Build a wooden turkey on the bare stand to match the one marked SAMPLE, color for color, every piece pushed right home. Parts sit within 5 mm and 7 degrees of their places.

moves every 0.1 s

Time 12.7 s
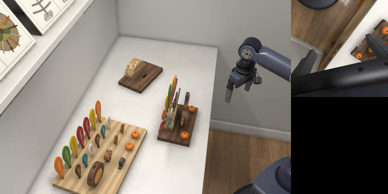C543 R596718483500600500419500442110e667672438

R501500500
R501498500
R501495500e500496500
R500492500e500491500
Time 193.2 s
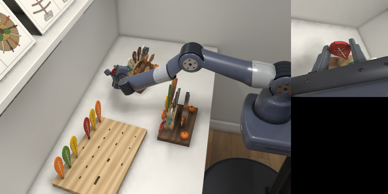C543 R460745563467532589527413542043e546676494

R503501504
R505503507
R506505508
R505504506
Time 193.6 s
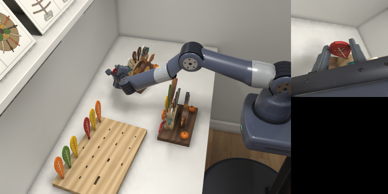C543 R461747565467532589527413542043e546676496

R504502504
hold
hold
R501499501500500500510
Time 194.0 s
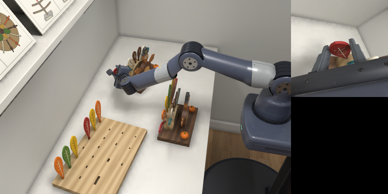C543 R462747566466532589527413542043e546676496

R501499500500500500504
hold
R500497498
R496494493
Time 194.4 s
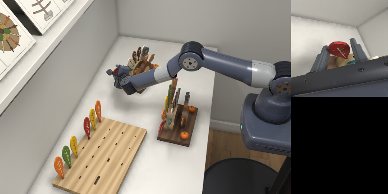C543 R462747566466532589527413542047e546676496

R493490487
R489487481
R486484477
R483481471497500502500
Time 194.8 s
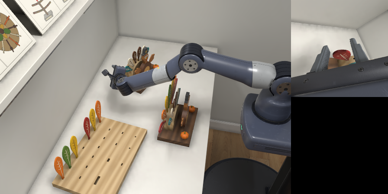C543 R457742558466532589527413542047e545676491

R481480465493499503500
R478479461489498505500
R477481458486497507500
R478483458485497508500
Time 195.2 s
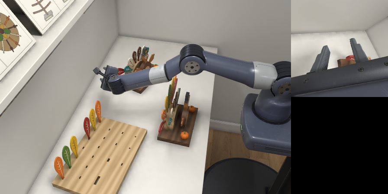C543 R447734542461542582532422554047e545671484

R479484458485496508500
R479485457485496507500
R479484458485497507500
R481486463488497506500
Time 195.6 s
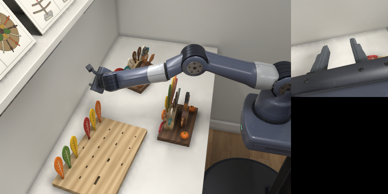C543 R437727524452554570537440571047e545668478

R485489469491498505500
R491492479494499503500
R495495488497499501500
R498497494
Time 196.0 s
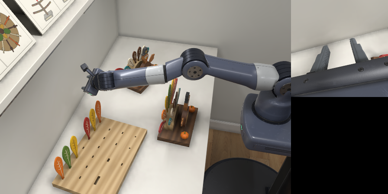C543 R432724514448558563538449577047e545670475

hold
hold
hold
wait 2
R502498502
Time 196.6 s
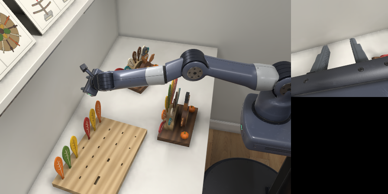C543 R431724513448558563538449577047e545671474

R502498503
R501499502499500501500
hold
R501499500500500500500
